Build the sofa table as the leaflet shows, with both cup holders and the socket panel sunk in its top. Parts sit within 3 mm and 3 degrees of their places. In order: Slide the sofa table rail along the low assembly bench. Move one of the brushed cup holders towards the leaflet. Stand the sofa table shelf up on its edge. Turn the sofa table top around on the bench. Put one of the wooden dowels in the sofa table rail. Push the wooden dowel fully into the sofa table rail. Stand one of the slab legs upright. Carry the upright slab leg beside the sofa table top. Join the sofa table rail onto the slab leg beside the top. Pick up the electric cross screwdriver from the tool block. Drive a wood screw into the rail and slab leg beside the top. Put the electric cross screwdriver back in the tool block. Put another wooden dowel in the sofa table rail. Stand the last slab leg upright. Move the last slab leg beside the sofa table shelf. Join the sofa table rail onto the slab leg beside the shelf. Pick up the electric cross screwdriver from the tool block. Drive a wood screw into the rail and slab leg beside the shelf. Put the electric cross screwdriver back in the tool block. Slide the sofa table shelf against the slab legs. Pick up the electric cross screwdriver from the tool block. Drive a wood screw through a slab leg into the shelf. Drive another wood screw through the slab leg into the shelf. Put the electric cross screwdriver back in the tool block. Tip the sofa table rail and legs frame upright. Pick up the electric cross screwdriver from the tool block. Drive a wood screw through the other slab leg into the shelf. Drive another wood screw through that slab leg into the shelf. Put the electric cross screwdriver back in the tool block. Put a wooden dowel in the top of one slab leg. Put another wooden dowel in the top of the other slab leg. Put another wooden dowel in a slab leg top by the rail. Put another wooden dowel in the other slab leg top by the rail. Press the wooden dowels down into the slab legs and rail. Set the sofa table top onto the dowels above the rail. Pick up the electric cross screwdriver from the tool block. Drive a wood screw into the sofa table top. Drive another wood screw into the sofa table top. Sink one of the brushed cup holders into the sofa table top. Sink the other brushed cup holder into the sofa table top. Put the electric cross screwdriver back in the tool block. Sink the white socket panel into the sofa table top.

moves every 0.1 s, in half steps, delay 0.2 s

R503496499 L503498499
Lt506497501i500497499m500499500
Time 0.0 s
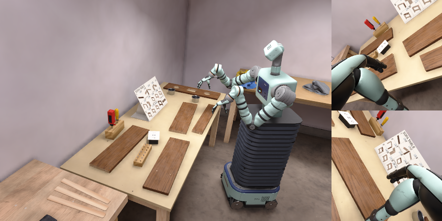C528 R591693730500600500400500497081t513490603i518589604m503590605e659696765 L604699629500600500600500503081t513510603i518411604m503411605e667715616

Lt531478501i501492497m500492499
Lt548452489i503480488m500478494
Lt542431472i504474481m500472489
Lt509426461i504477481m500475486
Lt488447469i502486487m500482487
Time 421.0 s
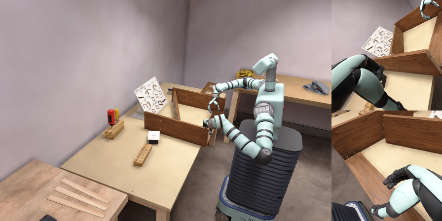C528 R610726683535569437409540493047t513509604i518569605m504570605e686679738 L569700567494597524547524415036t513514602i518465553m505466554e629685486

R512516470486532485500 L509530511501516498500
R512516470488532486500 L509530511501516498500
R511514472487528487500 L507528511501516498500
R507506483492516493500 L506516506
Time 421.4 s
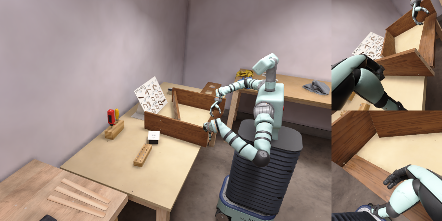C528 R613730675524557422416553513047t513509604i518569605m504570605e688681738 L571709570499597525534524409036t513514602i518465553m505466554e628690488

R504500495499506497500 L504502501500502500500
hold
R502496501
hold
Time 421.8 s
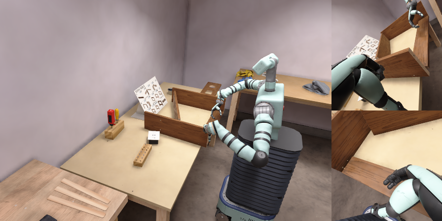C528 R614732672518553417421558519047t513509604i518569605m504570605e690682737 L572712572501597525529524407036t513514602i518465553m505466554e627692489

hold
hold
L501498498
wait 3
R506504487494514494500 L504512506500508500500
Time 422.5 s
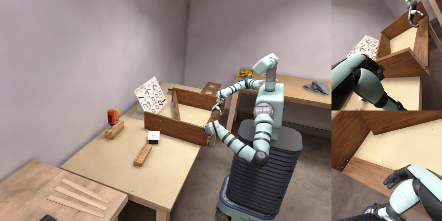C528 R614732672518553417420558519047t513509604i518569605m504570605e690682737 L572712571501597525529524407036t513514602i518465553m505466554e627692490

R510512476487528487500 L507526511500514500500
R511514474485532487500 L507530511501516498500
R511512474485532489500 L507528511501516498500
R511510474483530488500 L509528511501514498500
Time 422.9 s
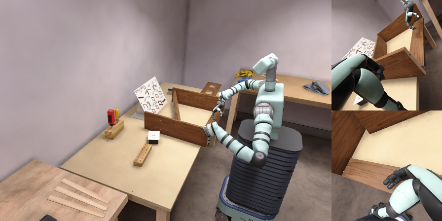C528 R614734668510546412427564526047t513509604i518569605m504570605e691683737 L572717573503597525522524406036t513514602i518465553m505466554e626694491

R510510476483530486500 L509528511500514500500
R511510478485532487500 L509528511500516500500
R511510478485532489500 L507528511501516498500
R509510478483532488500 L507528511501514498500
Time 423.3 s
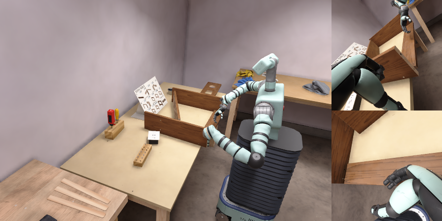C528 R616736663492535407442574533047t513509604i518569605m504570605e693687736 L574724575507597525511524404036t513514602i518465553m505466554e624697493

R509510480483532488500 L507528511501514498500e491524520
R508508482483532488500 L509528511503514499500
R508508482482530490500 L509526511502514501500
R510508482482530490500 L507526511500514500500
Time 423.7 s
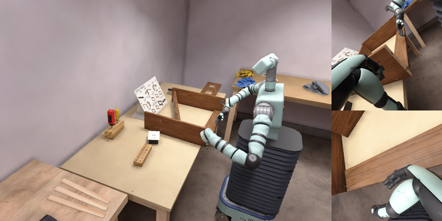C528 R617739658471525407458583535047t513509604i517569605m504570605e698695733 L575731578512596525500525403036t513514602i518465553m505466554e622702497

R509508484482532490500 L507526511500514500500
R509508484482532490500e545564452 L507526511500514500500
R509508486482532490500e553576433 L507526511501514498500
R509508486482532492500e554574423 L507526511501514498500
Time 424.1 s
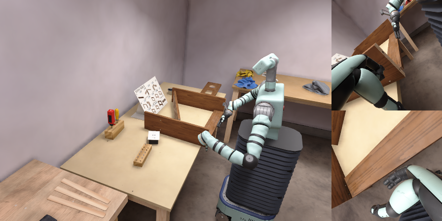C528 R618741655451515414473591532047t513509604i517569605m504570605e705704727 L577738580515596524490526404036t513514602i518465553m505466554e621706501

R509508486482530492500e556568413 L507526511500514500500
R508506488482530492500e555560402 L507526511500514500500
R508506488482532492500e552554391 L507526511500514500500
R510508489482532492500e548546383 L507526511500514500500
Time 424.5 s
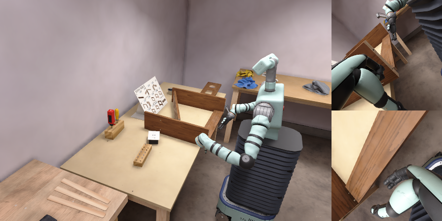C528 R618743652433508426486596523047t513509604i517569605m504570605e717720711 L578744583518596523479527406036t513514602i518465553m505466554e618709505

R509508490481532494500e543536379 L505524510500514500500
R507512492481530494500e535524385 L503528511501512498500
R504520493483526494500e523514396 L499532516501510498500
R497532497487522496500e512508411 L493540523498508499500
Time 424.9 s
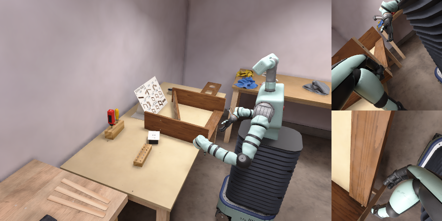C528 R620745651417503444496599510047t513509604i517569605m504570605e728730686 L579751585522595521469527409036t513514602i518465553m505466554e616712509

R489542501490516497500e499506432 L486544529497506501500
R485546508495510496500e488506465 L484542531499504502500
R482542509 L483536526
R484530510500502500500 L488522519
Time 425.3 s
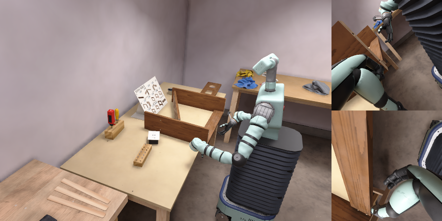C528 R618753651410501456501600501047t513509604i517569605m504570605e731732667 L577761591524595520464527411036t513514602i518465553m505466554e612716517

R487516506 L494512511499500502500
R495506503
L502498501
hold
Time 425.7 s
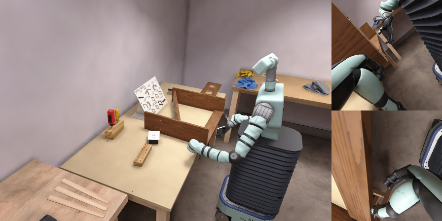C528 R614760652410501457501600500047t513509604i517569605m504570605e727733666 L574766594524595519463527411036t513514602i518465553m505466554e610719524

hold
R497498503 L501498503
R489498507 L504498506
R480496510 L507496511
R474496510 L508496513
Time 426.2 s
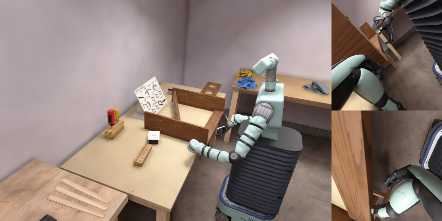C528 R614760653410501457501600501047t513509604i517569605m504570605e727734667 L574766594523595519464527411036t513514602i518465553m505466554e610719524

R473498512 L508496513
R473498512 L508496513
R480498510 L507498511
R487498508 L506498508
